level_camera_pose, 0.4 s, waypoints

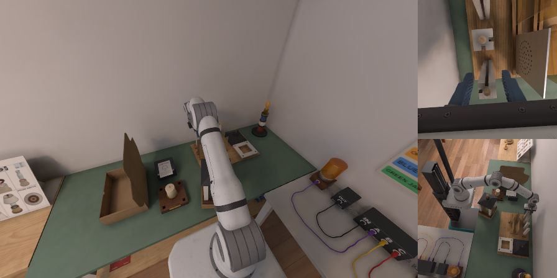R -85 653 785, 13 99 6, 39 0 -92, 46. Base. Camera 799, 0 67 74, 100 0 0
R479663446513599506539500408046 B500500500

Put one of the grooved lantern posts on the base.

R479664446513599506540500408006
